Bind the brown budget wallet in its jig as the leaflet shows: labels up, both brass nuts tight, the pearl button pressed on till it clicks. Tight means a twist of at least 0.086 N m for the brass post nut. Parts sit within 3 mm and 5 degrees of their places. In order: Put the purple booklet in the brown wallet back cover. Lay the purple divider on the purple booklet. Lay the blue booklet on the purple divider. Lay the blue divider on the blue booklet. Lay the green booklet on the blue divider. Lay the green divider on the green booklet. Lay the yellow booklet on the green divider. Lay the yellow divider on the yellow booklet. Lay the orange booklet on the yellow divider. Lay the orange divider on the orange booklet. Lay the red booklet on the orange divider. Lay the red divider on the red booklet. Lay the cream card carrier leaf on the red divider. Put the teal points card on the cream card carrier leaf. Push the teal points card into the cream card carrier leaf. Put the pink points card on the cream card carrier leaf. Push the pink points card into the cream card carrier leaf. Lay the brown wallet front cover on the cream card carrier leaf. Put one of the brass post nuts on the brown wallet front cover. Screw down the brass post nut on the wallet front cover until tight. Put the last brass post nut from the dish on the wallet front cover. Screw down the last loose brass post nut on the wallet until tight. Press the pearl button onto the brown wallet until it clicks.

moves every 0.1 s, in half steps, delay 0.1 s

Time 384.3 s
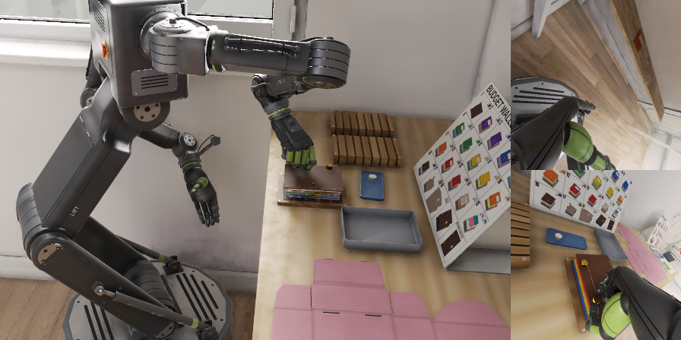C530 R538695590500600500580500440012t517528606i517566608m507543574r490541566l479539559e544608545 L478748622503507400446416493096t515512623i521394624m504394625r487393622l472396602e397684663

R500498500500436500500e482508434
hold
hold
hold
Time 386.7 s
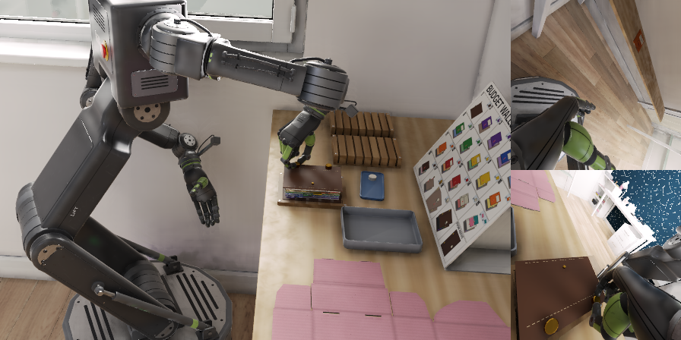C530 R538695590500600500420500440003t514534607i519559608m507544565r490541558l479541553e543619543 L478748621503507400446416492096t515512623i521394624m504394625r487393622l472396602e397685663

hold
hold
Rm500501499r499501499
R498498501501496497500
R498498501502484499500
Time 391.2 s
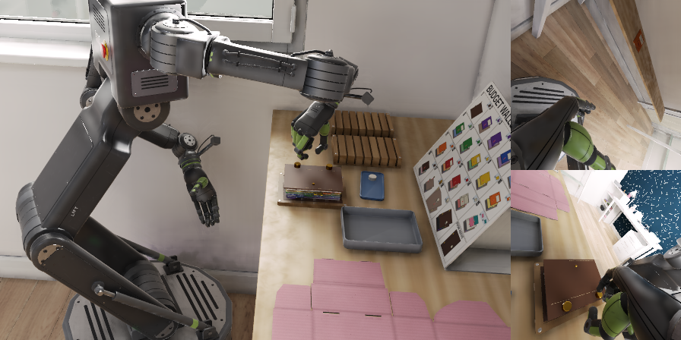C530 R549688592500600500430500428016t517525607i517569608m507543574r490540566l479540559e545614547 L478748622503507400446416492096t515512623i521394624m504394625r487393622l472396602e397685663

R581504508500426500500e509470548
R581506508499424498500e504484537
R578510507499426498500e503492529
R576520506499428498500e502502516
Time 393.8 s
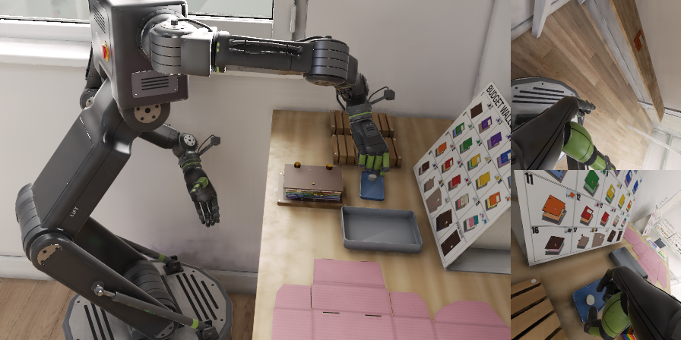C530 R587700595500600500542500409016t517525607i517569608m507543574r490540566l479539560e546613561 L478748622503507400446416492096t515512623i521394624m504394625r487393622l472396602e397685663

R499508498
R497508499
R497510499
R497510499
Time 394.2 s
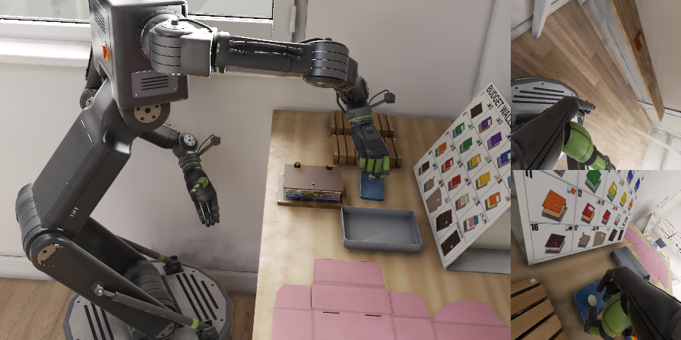C530 R587703595500600500542500409016t517525607i517569608m507543574r490540566l479539560e546615561 L478748622503507400446416492096t515512623i521394624m504394625r487393622l472396602e397685663

R498508501
R498506501
R498506501
R498506501
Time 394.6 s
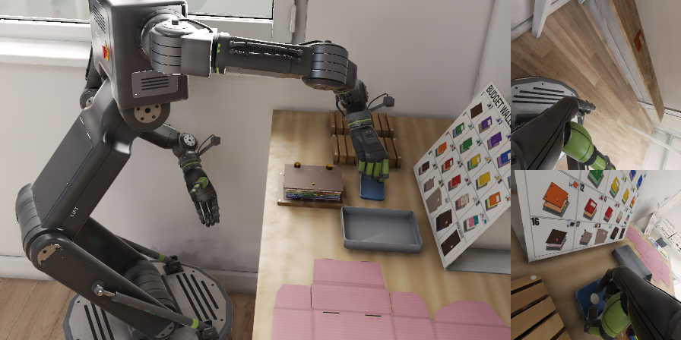C530 R587705595500600500542500409016t517525607i517569608m507543574r490540566l479539560e546616562 L478748622503507400446416492096t515512623i521394624m504394625r487393622l472396602e397685663

R498504501
R498498501
hold
hold
hold
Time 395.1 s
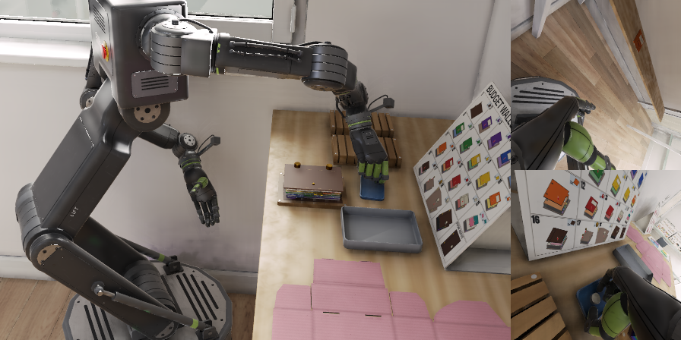C530 R587706595500600500542500409016t517525607i517569608m507543574r490540566l479539560e546616562 L478748622503507400446416492096t515512623i521394624m504394625r487393622l472396602e397685663

hold
Rt500500499
Rt500504500i500496500
R498496501500498500500t500505500i500495500
R500496500i500495500
Ri500495500
R500498500502500499500i501495500
R498500501t500502500i501495500
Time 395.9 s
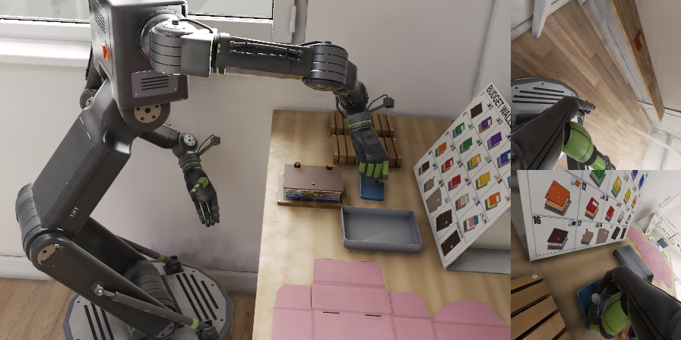C530 R587705595500600500543500409008t517530607i518563608m507543574r490540566l479539560e546616562 L478748622503507400446416492096t515512623i521394624m504394625r487393622l472396602e397685663

Rt500499499i500499499
Rt500502498i500497498m500500498r500501498l500501498
Rt501505497i501495497m500500497r500500497l501500497
Rm500500497l501501497
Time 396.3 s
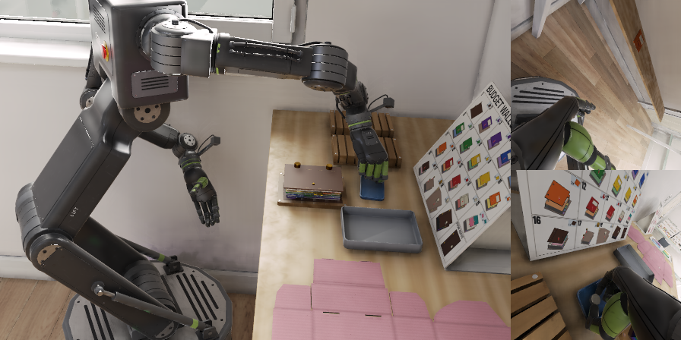C530 R587706595500600501543501410008t517529606i518561608m507543573r490540565l479539559e546616561 L478748622503507400446416492096t515512623i521394624m504394625r487393622l472396602e397685663

Rt501506498i501493497m500500497r500500497l501501497
Rm500500497r500500497
Rm500500497l500500498
Rm500500497r500500497l500500498
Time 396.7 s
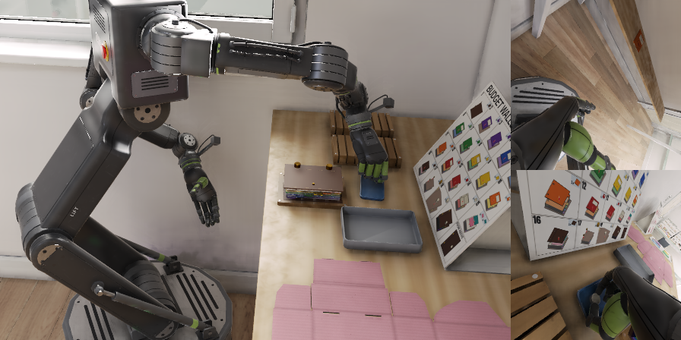C530 R587706595500600501543501410006t518531606i518561608m507543569r490540561l479540555e546616561 L478748622503507400446416492096t515512623i521394624m504394625r487393622l472396602e397685663

R497494499
R497490499m500500497r500501497l500501498
R497480499
R497470499
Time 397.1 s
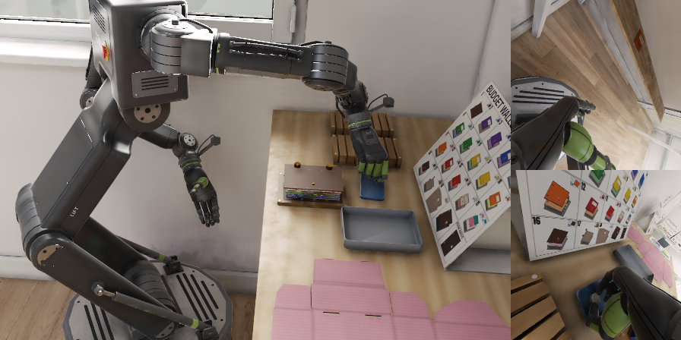C530 R587705595500600501543501410006t518532606i518561608m507543566r490540559l479540553e546616561 L478748622503507400446416492096t515512623i521394624m504394625r487393622l472396602e397685663

R489456494m500501498r500501499l500501498
R476448488
R458448476
R443452465m500501499r499501499
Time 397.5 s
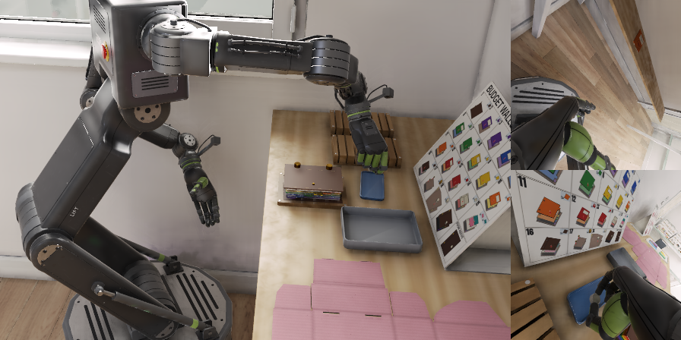C530 R584695593500600501543501410006t518532606i518561608m507544563r490542557l478542551e546608554 L478748622503507400446416493096t515512623i521394624m504394625r487393622l472396602e397685663

R431464457
R425474453498500501500
R422484450
R420490450
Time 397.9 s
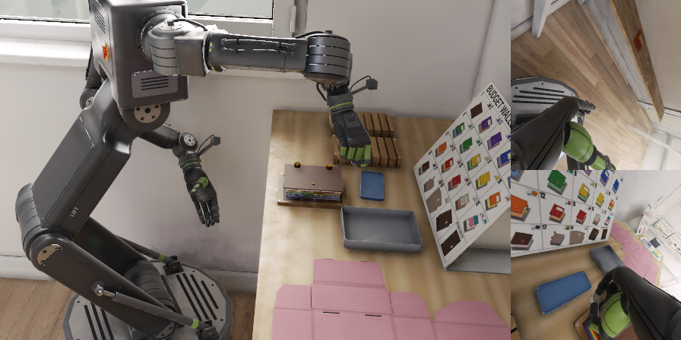C530 R571689585500600501543501410007t518532606i518561608m507545562r490542556l478542551e544605543 L478748622503507400446416492096t515512623i521394624m504394625r487393622l472396602e397685663

R420498450
R420502450e481496454
R428506456e482504462
R438510464e485512469
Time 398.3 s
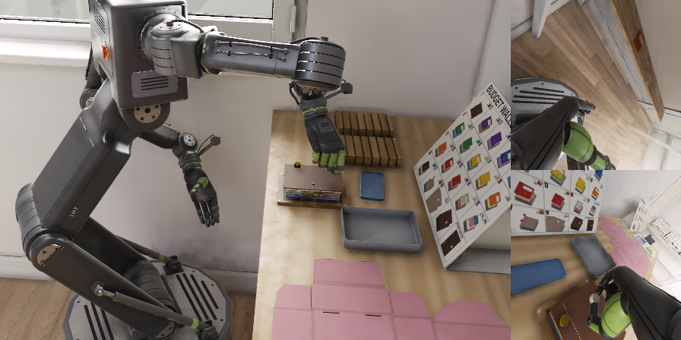C530 R552688572500600501543500410007t518532606i518561608m507545562r490542556l478542551e539604529 L478748621503507400446416492096t515512623i521394624m504394625r487393622l472396602e397685663

R455514475e490512476
R474510484e495504487
R489506494
hold
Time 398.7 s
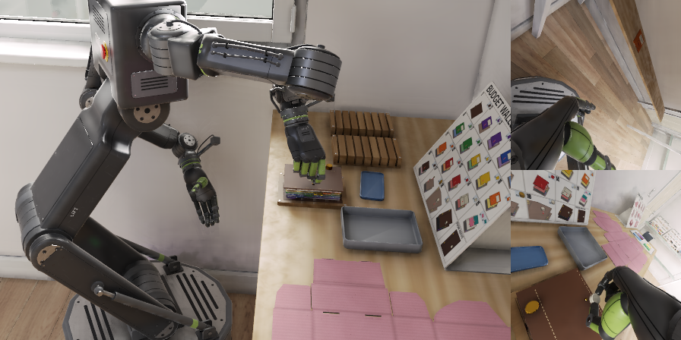C530 R544691567500600501543500409007t518532606i518561608m507545562r490542556l478542551e537606526 L478748621503507400446416492096t515512623i521394624m504394625r487393622l472396602e397685663

hold
R499498503
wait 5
R501498502
hold
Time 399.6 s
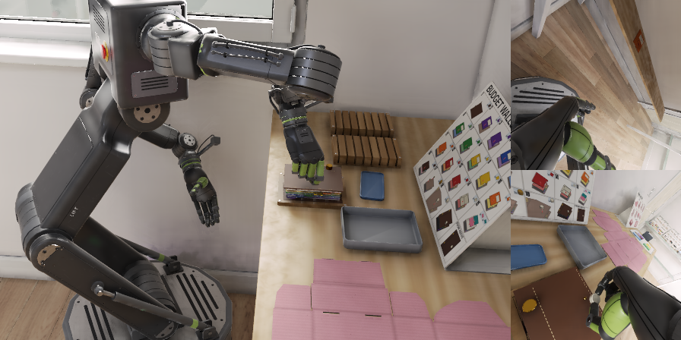C530 R543691567500600500542500409007t518532606i518561608m507545562r490542556l478542551e537606526 L478748621503507400446416492096t515512623i521394624m504394625r487393622l472396602e397685663

R499498503
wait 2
R504502505
R509504507
R510506509
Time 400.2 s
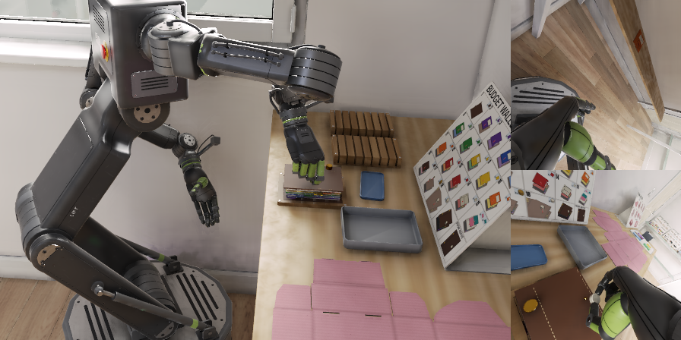C530 R544692568500600500542500409007t518532606i518561608m507545562r490542556l478542551e538606527 L478748621503507400446416492096t515512623i521394624m504394625r487393622l472396602e397685663

R509506507
R506504504
R501502504
R499502503
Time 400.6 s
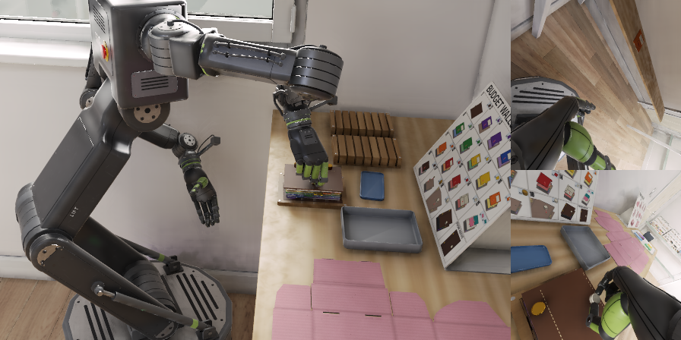C530 R546693569500600500542500409007t518532606i518561608m507545562r490542556l478542551e538607529 L478748622503507400446416492096t515512623i521394624m504394625r487393622l472396602e397685663

R499502503
R498504501
R500506500
R500506500
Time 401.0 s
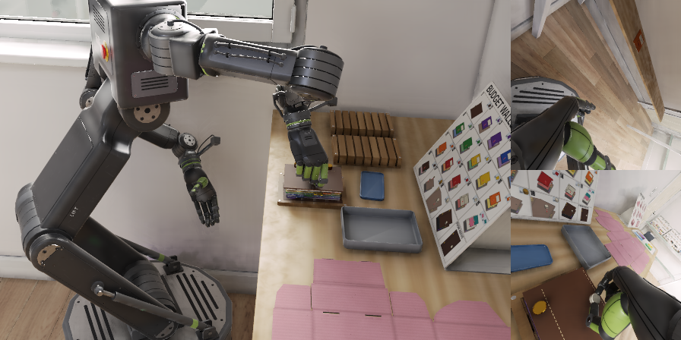C530 R546694569500600500542500409007t518532606i518561608m507545562r490542556l478542551e539607529 L478748622503507400446416492096t515512623i521394624m504394625r487393622l472396602e397685663

R499506503
R499504503
R499506503
hold
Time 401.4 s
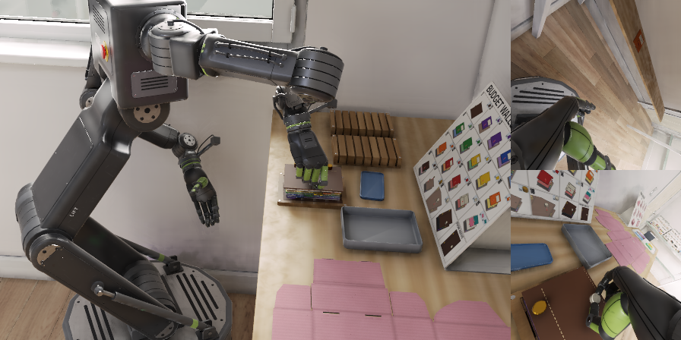C530 R546695569500600500542500409007t518532606i518561608m507545562r490542556l478542551e539608529 L478748621503507400445417492096t515512623i521394624m504394625r487393622l472396602e397685663

hold
R501498502
hold
hold
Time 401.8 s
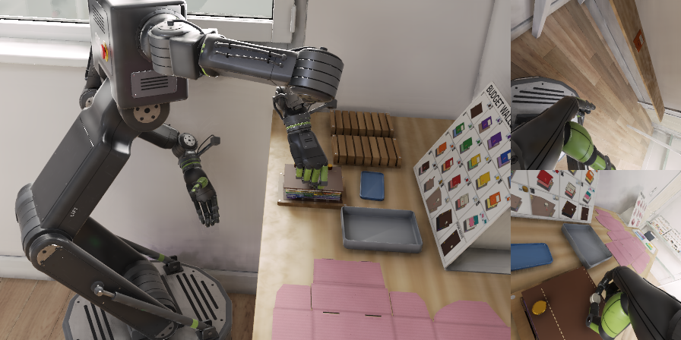C530 R546695569500600500542500409007t518532606i518561608m507545562r490542556l478542551e539608529 L478748621503507400446416492096t515512623i521394624m504394625r487393622l472396602e397685663

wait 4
Rt500504498i502492496r500501499
hold
R499500503t500502499i501496498
R499502503t500499500i499500500r500499500
Rt500497500i499502500
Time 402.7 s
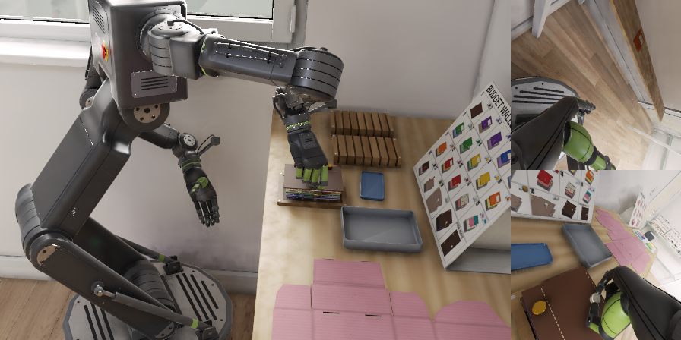C530 R546695569500600500542500409007t518532606i518562608m507545562r490543556l478542551e539608529 L478748621503507400445417492096t515512623i521394624m504394625r487393622l472396602e397685663

Rt500495501i499504500
R498502501t499488500i499512500m500499503r500499502l500499502
Rt498488502i498517500m500498507r500499506l501498505
Rt498489501i498517500m500499508r500499505l500499504
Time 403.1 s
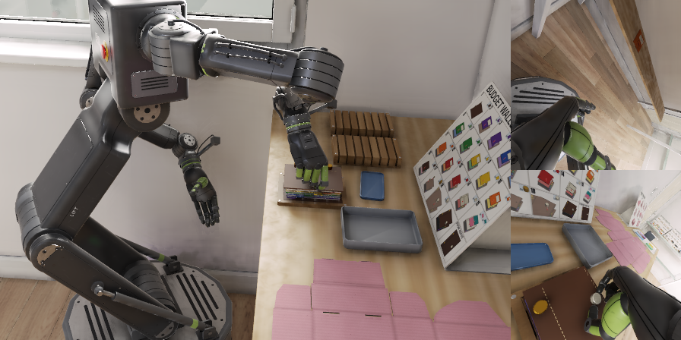C530 R546696569500600500543500410021t517521606i517572607m507544565r490541558l478541553e539608529 L478748622503507400446416492096t515512623i521394624m504394625r487393622l472396602e397685663

Rt498492500i498513500m500499507l501498504
Rt498494500m499500505r500500502l500499504
Rt499494500i500497501r500500502l501499504
R496500501i501494501r500500502
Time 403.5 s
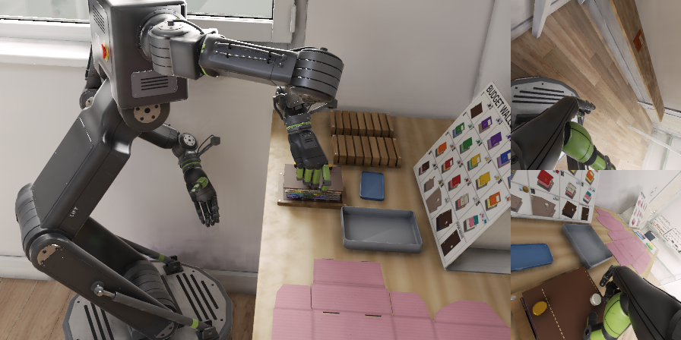C530 R546695569500600501542501409032t515517607i515584607m506543573r490541562l478539557e539608529 L478748621503507400446416492096t515512623i521394624m504394625r487393622l472396602e397685663

R496494501i501494501m500500501r500500502
R498482501t501498499r500500502
R500466500t501501499r500500502
R504448499t501503499
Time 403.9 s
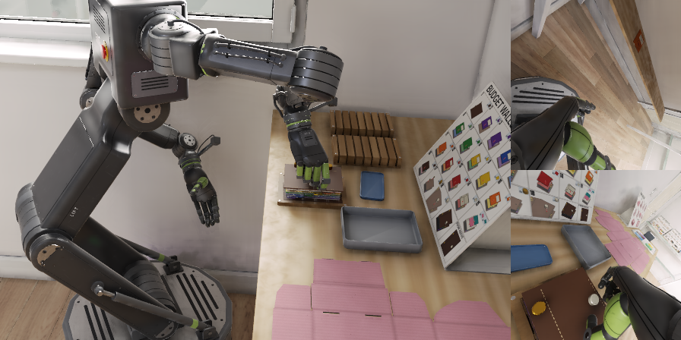C530 R546693569500600501543501410032t515514607i516578608m506543574r490541565l479539559e538607528 L478748622503507400446416492096t515512623i521394624m504394625r487393622l472396602e397685663

R509432494
R517424489
R527424481
R540432471
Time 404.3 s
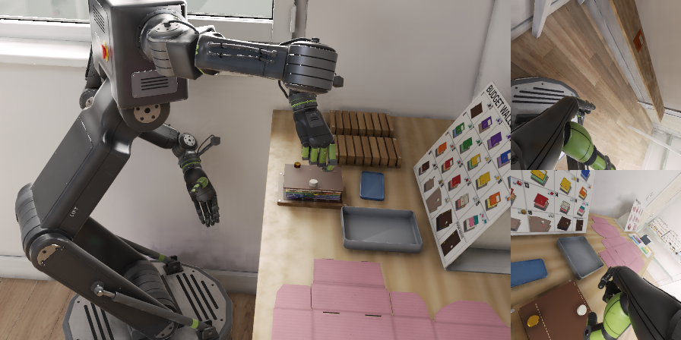C530 R549679567500600501543501410029t516517607i516577608m506543574r490541566l479539559e535601523 L478748622503507400446416492096t515512623i521394624m504394625r487393622l472396602e397685663

R550444465
R554462463
R555480465e480492478
R543494474e488494487
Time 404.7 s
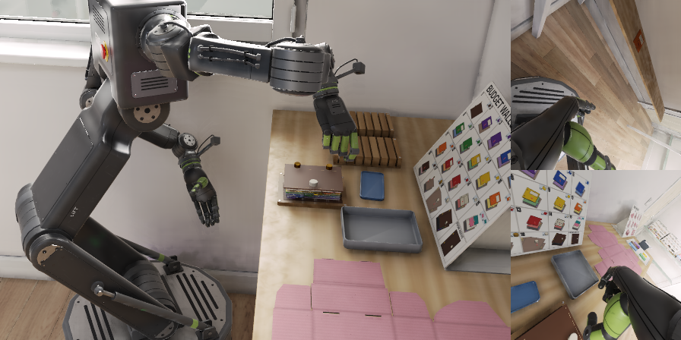C530 R560669559499600501542501409029t516517607i516577608m506543574r490541566l479539559e528599514 L478748621503507400445417492096t515512623i521394624m504394625r487393622l472396602e397685663

R526500485e494502491
R512502493
hold
R500500500
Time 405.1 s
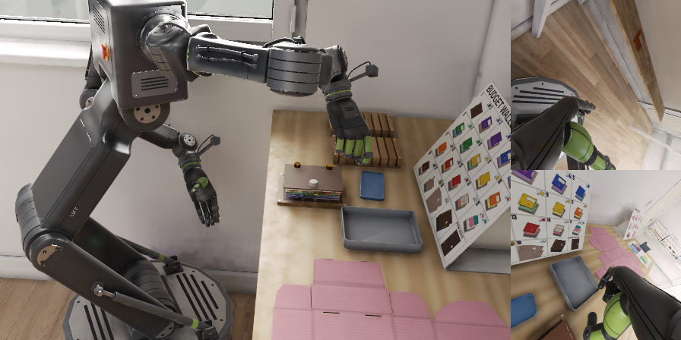C530 R566669555500600500543501410029t516517607i516577608m506543574r490541566l479539559e527598512 L478748622503507400446416492096t515512623i521394624m504394625r487393622l472396602e397685663

hold
hold
hold
hold
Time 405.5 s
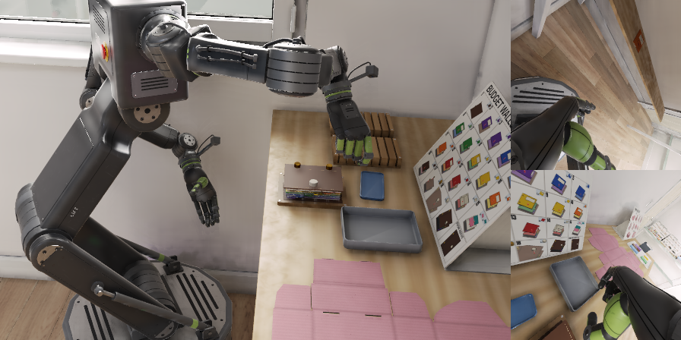C530 R566669555500600500543500409029t516517607i516577608m506543574r490541566l479539559e527598512 L478748622503507400446416492096t515512623i521394624m504394625r487393622l472396602e397685663

hold
hold
hold
hold
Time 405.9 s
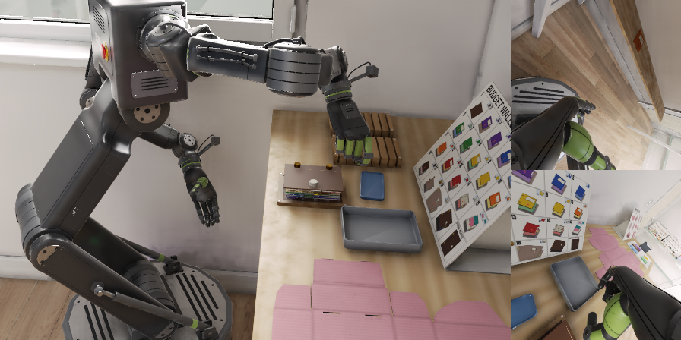C530 R566669555500600500542500409029t516517607i516577608m506543574r490541566l479539559e527598512 L478748621503507400446416492096t515512623i521394624m504394625r487393622l472396602e397685663

done
